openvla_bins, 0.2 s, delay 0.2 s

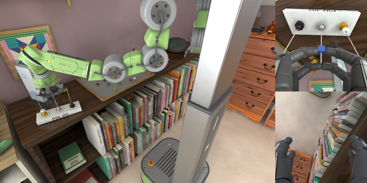R 482 -301 1270, 3 83 55, -93 -18 32, 126, tips 18 -74 147, 18 74 147, -18 74 147, -18 -74 147. L -443 7 773, -18 55 82, -87 29 -39, 9, tips 18 13 130, 18 -13 130, -18 -6 130, -18 6 130. Base. Camera 549, -3 -83 -55

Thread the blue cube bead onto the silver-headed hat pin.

128 128 128 128 128 128 255 128 128 128 128 128 128 128 128 128 128 128 128 128 141 137 137 125 133 0 128 128 128 128 128 128 128 128 128 128 128 128 128 128 128
